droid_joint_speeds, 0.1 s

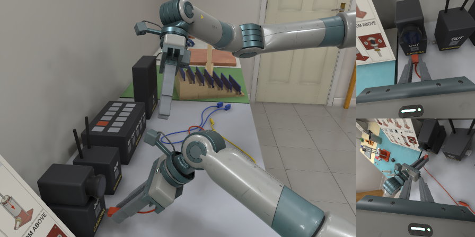R joints 82 -4 -59 59 -95 77 45, 710 234 247, 4 65 -76, 23 -75 -62, 24. L joints 40 38 -32 95 -150 71 30, 794 356 47, 71 1 -71, 0 -100 0, 20. Torso joints 664. Base. Camera 599 839 533, 11 -89 -44, -99 -13 0

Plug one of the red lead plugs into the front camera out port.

[0.00, 0.00, 0.00, 0.00, 0.00, 0.00, 0.00, 0.81, 0.00, 0.00, 0.00, 0.00, 0.00, 0.00, 0.00, 1.00, 0.000, 0.000, 0.000, 0.00]
